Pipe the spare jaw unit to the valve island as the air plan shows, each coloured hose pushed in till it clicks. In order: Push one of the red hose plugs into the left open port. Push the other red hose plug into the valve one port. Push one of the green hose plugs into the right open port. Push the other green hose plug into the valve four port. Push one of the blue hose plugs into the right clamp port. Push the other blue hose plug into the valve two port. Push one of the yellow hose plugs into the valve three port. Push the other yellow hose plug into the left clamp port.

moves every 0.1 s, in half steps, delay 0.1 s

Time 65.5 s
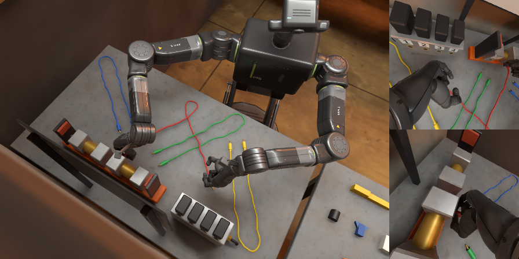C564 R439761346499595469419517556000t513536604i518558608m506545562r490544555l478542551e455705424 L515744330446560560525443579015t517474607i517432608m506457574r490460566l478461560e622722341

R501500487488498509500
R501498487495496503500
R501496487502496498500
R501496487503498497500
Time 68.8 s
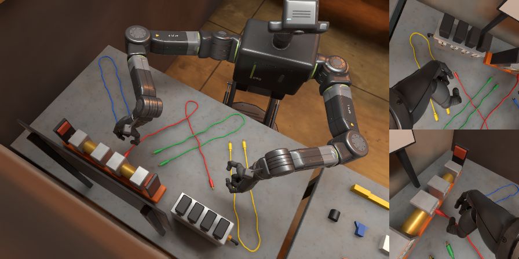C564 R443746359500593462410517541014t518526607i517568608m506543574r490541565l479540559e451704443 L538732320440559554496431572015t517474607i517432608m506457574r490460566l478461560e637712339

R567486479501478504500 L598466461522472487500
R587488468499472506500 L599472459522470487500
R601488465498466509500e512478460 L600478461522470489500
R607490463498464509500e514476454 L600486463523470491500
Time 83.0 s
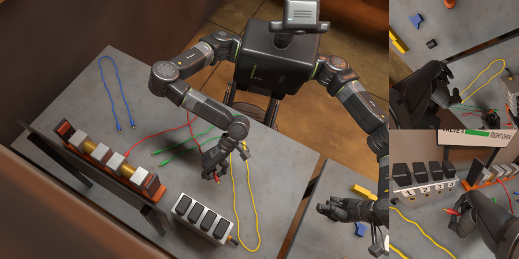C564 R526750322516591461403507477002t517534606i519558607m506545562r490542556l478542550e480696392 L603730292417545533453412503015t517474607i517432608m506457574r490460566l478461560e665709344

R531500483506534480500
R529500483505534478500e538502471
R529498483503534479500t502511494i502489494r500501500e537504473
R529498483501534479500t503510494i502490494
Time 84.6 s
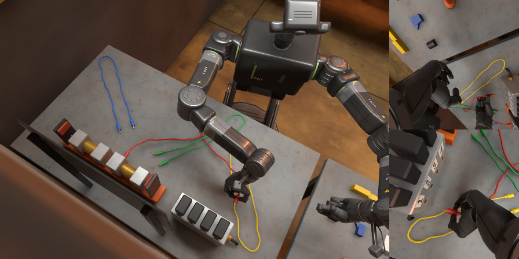C564 R544759302522579442431554548002t518534606i520558607m506545562r490543556l478542550e502708376 L603730292417545533453412502015t517474607i517432608m506457574r490460566l478461560e665709344

R485508481t502513494i502486493
R494502493t501511495i501489494
hold
R498498502
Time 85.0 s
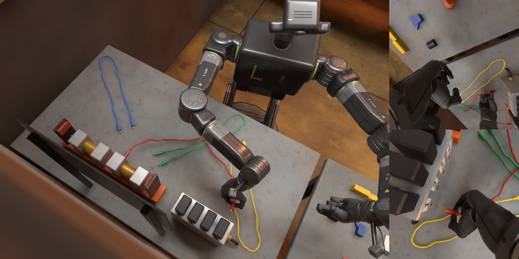C564 R542761299522579442431554548002t516534606i518558608m506545562r490543556l478542550e503709376 L603730292417545533453412503015t517474607i517432608m506457574r490460566l478461560e666709344

Ri502488494
hold
hold
R498498502
hold
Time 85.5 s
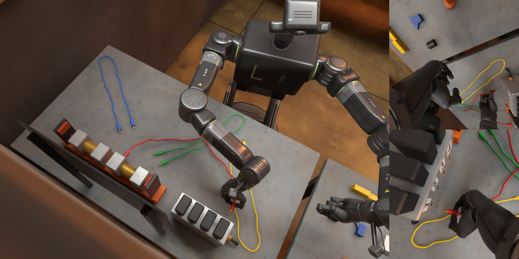C564 R542761299522579442431554548002t516534606i518558608m506545562r490543556l478542550e503709376 L603730292417545533453412503015t517474607i517432608m506457574r490460566l478461560e665709344

hold
hold
hold
hold
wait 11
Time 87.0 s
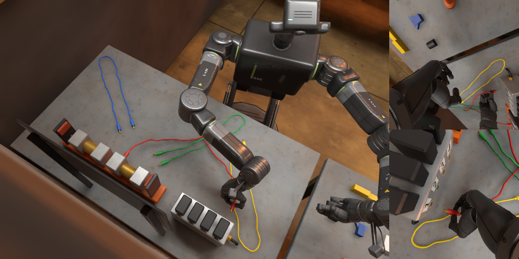C564 R542761299522579442431554548002t516534606i518558608m506545562r490543556l478542550e503709376 L603730292417545533453412503015t517474607i517432608m506457574r490460566l478461560e665709344

hold
hold
hold
hold
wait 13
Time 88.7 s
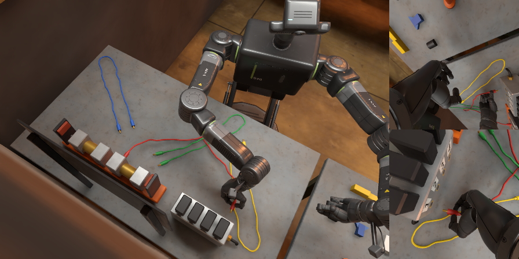C564 R542761299522579442431554548002t516534606i518558608m506545562r490543556l478542550e503709376 L603730292417545533453412503015t517474607i517432608m506457574r490460566l478461560e665709344

hold
hold
hold
hold
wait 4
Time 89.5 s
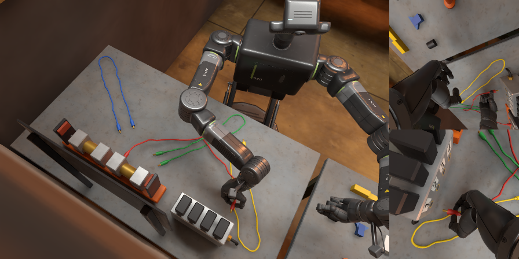C564 R542761299522579442431554548002t516534606i518558608m506545562r490543556l478542550e503709376 L603730292417545533453412503015t517474607i517432608m506457574r490460566l478461560e665709344

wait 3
R490496492502506498500
R483496481503512497500
R483496477504514499500
R485498481502512500500
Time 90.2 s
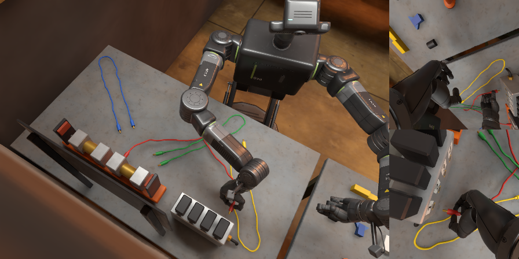C564 R540761296520579443434554552002t516534606i518558608m506545562r490543556l478542550e506709374 L603730292417545533453412503015t517474607i517432608m506457574r490460566l478461560e665709344

R489498488502508500500
R493498495
R496496501500502500500
hold
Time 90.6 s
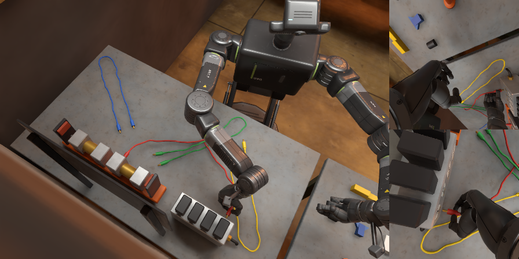C564 R538761294517580443437553556002t516534606i518558608m506545562r490543556l478542550e508710374 L603730292417545533453412503015t517474607i517432608m506457574r490460566l478461560e665709344

hold
hold
hold
hold
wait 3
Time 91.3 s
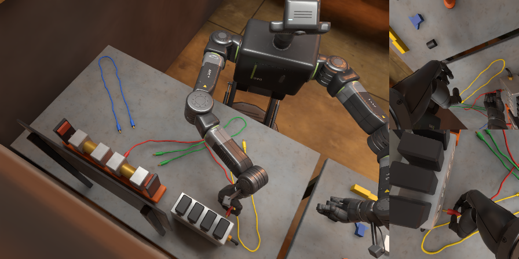C564 R538761294517580443437554556002t516534606i518558608m506545562r490543556l478542550e508710374 L603730292417545533453412503015t517474607i517432608m506457574r490460566l478461560e665709344

hold
hold
hold
hold
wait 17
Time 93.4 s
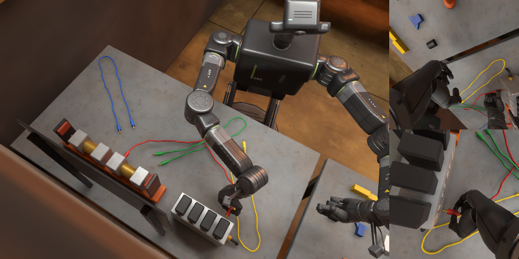C564 R538761294517580443437554556002t516534606i518558608m506545562r490543556l478542550e508710374 L603730292417545533453412503015t517474607i517432608m506457574r490460566l478461560e665709344

hold
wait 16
R497496497502502498500
R494496491503502495500
R491498490
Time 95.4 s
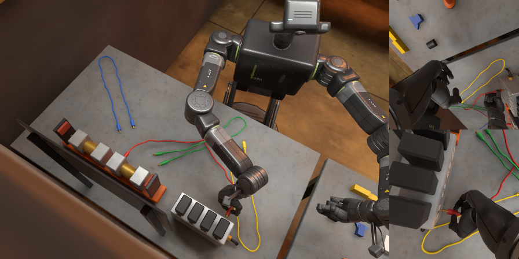C564 R538760293517580443438554557002t516534606i518558608m506545562r490543556l478542550e509710373 L603730292417545533453412503015t517474607i517432608m506457574r490460566l478461560e665709344

R491498490
R492496494
Rt503513494i503487493
Rt503515492i503485491
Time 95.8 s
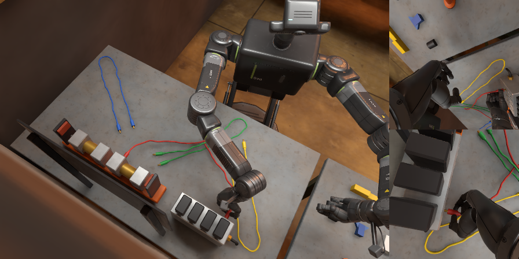C564 R537761291518581444439554558002t516534606i518558608m506545562r490543556l478542550e511710373 L603730292417545533453412503015t517474607i517432608m506457574r490460566l478461560e665709344

Rt504518490i504483489
Rt504520488i504481487
R495498497502502500500t505523486i505478485
R492496492503502497500t505524485i505477484
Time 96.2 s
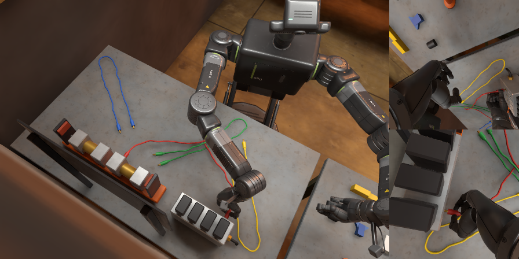C564 R537761291518581444439554558001t515535605i519558607m506545562r490543556l478542550e511710373 L603730292417545533453412503015t517474607i517432608m506457574r490460566l478461560e665709344

R491494488503502497500t506523485
R489494486
R489496486502502500500
R486496485
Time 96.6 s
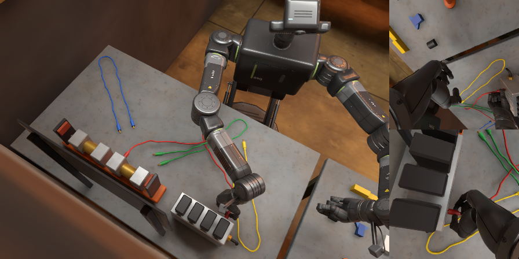C564 R536760290519582446440553560001t514536605i519558607m506545562r490543556l478542550e515710372 L603730292417545533453412503015t517474607i517432608m506457574r490460566l478461560e665709344

R486496485502502498500
R486496485
R489496488502504498500
R492494492502506500500
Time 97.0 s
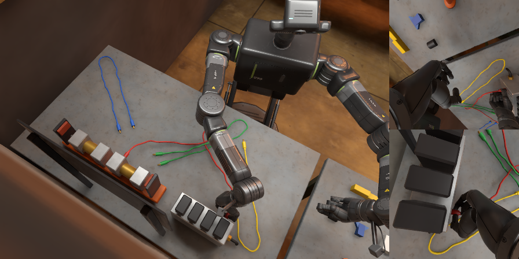C564 R536761288519583447441553562000t513537604i519559608m506545562r490543556l478542550e518711371 L603730292417545533453412503015t517474607i517432608m506457574r490460566l478461560e665709344

R492494492502506500500
hold
hold
hold
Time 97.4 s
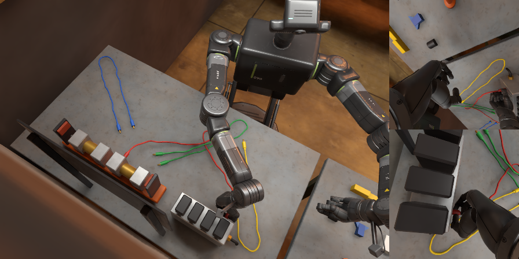C564 R536760288518584448444552564000t513537604i518559608m506545562r490543556l478542550e521711371 L603730292417545533453412503015t517474607i517432608m506457574r490460566l478461560e665709344

R496496499495498503500
R497496507493494504500
R500496510493494504500
R503496512
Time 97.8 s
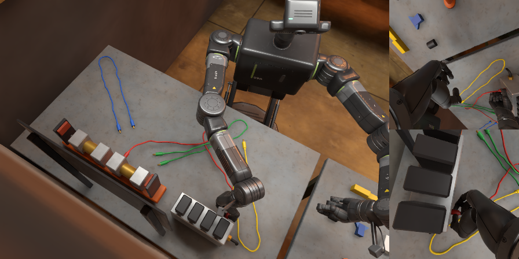C564 R536761289518582446441553561000t514536605i519558608m506545562r490543556l478542550e515710372 L603731292417545534453412502015t517474607i517432608m506457574r490460566l478461560e665709344

R503496512498498500500
R502496510t505519488i504479486r500500499
Rt505519489i504480487
Rt505522487i504478485
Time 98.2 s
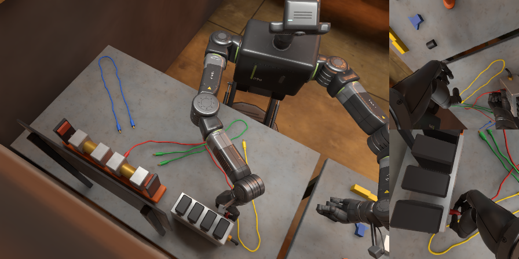C564 R536761289518582445440554560001t515536605i519558608m506545562r490543556l478542550e513710372 L603731292417545534453412502015t517474607i517432608m506457574r490460566l478461560e666709344

Rt506524484i505476482
Rt506522486i505479484m500500501r500500501l500500501
Rt504511493i502489492m500499505r500500503l500500503
Rt503499499i500503498m500498510r500498508l501498507
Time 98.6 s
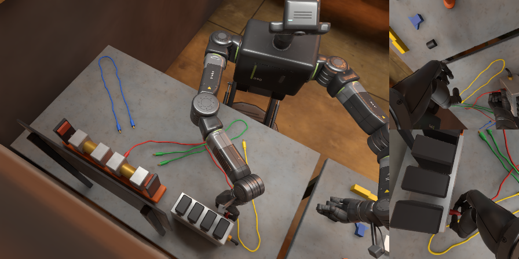C564 R536761289518582445440554560001t515535606i519557608m506545563r490543556l478542551e513710372 L603730292417545534453412503015t517474607i517432608m506457574r490460566l478461560e666709344

Rt503494501i499508499m500499508r500498506l501498505
Rt502493502i498508500m500500506
Rt501493501i498506500m500500503r500500502l500500502
Rt500498500i499502500r500500502l500500502
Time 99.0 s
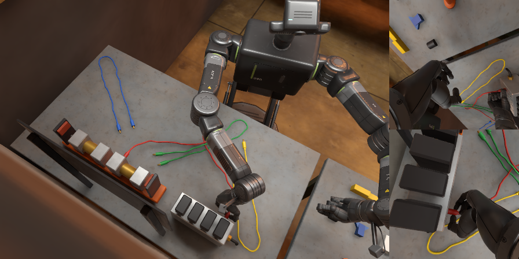C564 R536760290518582445440553560010t518529607i518565608m506544572r490541563l478540556e513710372 L603730292417545533453412503015t517474607i517432608m506457574r490460566l478461560e666709344

Ri500499500r500500502
R496488509r500500502l500500502 L495500505497502497500
R492466520t500501500 L492500512490504490500
R492448537t500498500i500502500r500499501 L488502519482508484500
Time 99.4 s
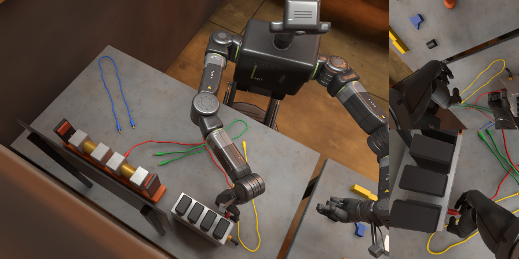C564 R536759291518582445440553560011t518528606i517565608m506543574r490541565l478540559e511709373 L603731292418547534452413504015t517474607i517432608m506457574r490460566l478461560e666709344

R502440555i500503500l501499501 L487504523475510479500
R511442559 L483508526470512478500
R516450554 L483508526470514478500
R513466538 L483512526470514478500
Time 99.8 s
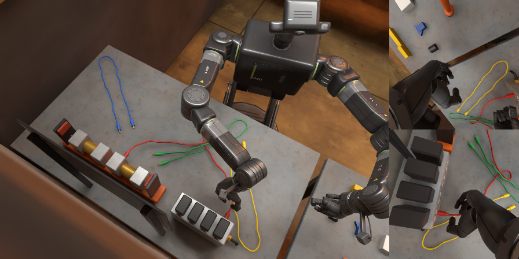C564 R537748300518581445440554560014t518526606i517568608m506543574r490540566l479539560e503702377 L601733296428563529441423523015t517474607i517432608m506457574r490460566l478461560e669707346

R504484520 L483514524468512478500
L483514526469512480500
R498498502 L483516526469514480500
L484518528467514481500
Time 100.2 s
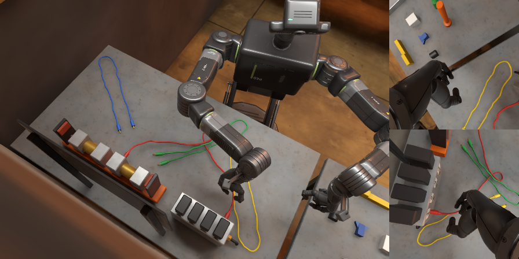C564 R538745304518582445440554560014t518526606i517568608m506543574r490540566l479539560e502701377 L598737301441578520434439544015t517474607i517432608m506457574r490460566l478461560e671706347

L484522528467512481500
L482524529467512483500
L482526529468512485500
L482530529466514485500
